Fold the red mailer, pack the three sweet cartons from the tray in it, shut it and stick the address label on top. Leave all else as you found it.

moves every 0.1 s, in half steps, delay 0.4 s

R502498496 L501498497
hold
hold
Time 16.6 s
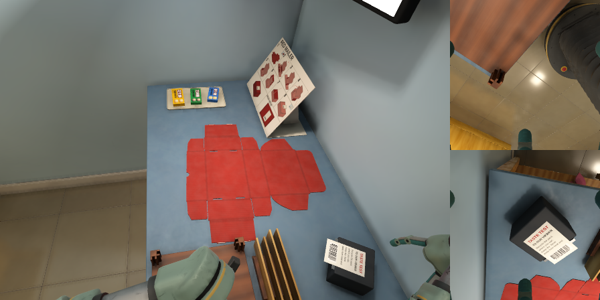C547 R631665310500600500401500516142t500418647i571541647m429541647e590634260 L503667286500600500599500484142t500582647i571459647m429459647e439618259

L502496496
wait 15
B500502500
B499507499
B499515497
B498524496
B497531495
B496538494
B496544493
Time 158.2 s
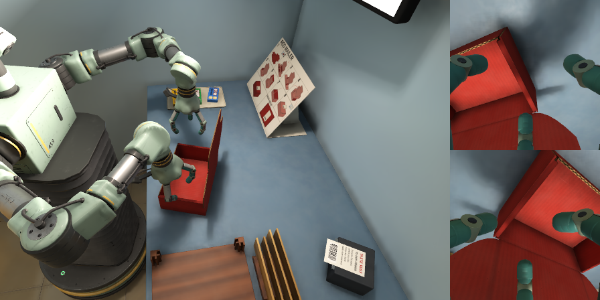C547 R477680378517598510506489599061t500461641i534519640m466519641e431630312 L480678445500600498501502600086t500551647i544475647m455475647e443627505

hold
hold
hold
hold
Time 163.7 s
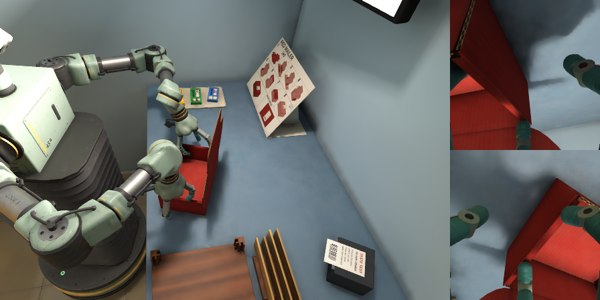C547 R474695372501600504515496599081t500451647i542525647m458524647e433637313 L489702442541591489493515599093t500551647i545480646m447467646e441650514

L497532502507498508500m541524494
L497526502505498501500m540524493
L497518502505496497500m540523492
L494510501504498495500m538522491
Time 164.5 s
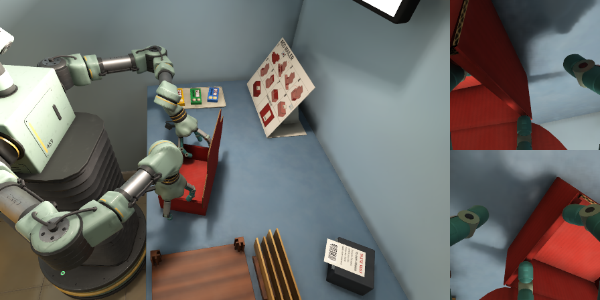C547 R474695372501600505515495599082t500451647i544525646m459525646e432636313 L490702441547587489494516599087t500551647i543475646m454472647e441651514

Rm499500501 L495426496502500499500m509506497
Ri500499501m498501501 L490412495502506508500m489494504e503434493
R495518496 L482424497505514516500m475486506
R495492499 L474442499506520525500m474485505
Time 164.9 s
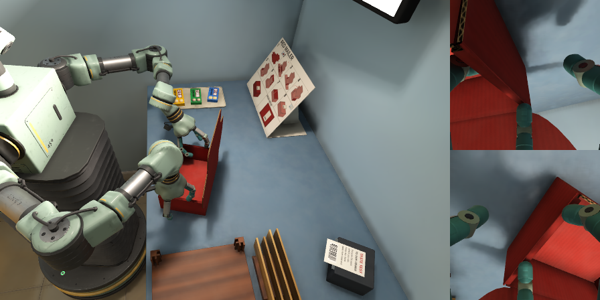C547 R474695372501600505514495599081t500451647i543524647m459524646e432636313 L490700441555583489494517598071t500551647i543475646m475485644e441651515

R495462503495502499500t500498500i502500501m496502501 L471456502504524530500m482490502
R492438510499504491500m496502501 L467462504505524532500m491495501
R487424517504508479500i501501500m498501500 L465462505504524530500
R480430521508510471500i500501499m500500499 L472472503504518521500m498499500
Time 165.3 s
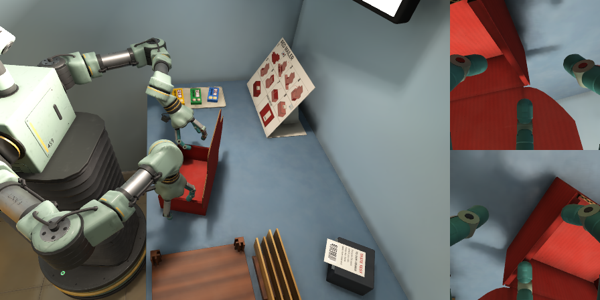C547 R474695372501600504514496599081t500451647i543524647m459524646e432636313 L489688440552585489497515599071t500551647i544475646m475485644e441642515

R480438521510510470500i500501499
R486458516509506480500
R494478509
hold
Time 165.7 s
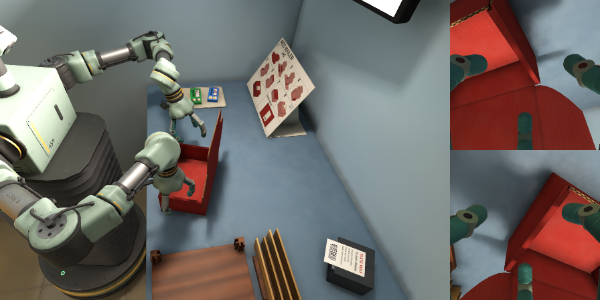C547 R474688373505600504516496599086t500450647i544524648m455526647e431632313 L484681441534593486508512599085t500551647i544475646m457475647e440635515

hold
hold
hold
hold
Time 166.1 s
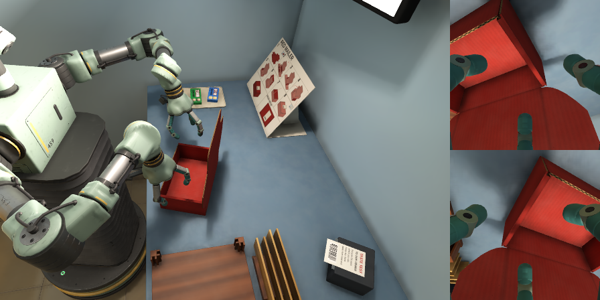C547 R472680376518598508520488597085t500449647i544525647m456525647e429629310 L482680441529594485512512599085t500551647i544475646m456475647e440634515

hold
L496498500
hold
hold
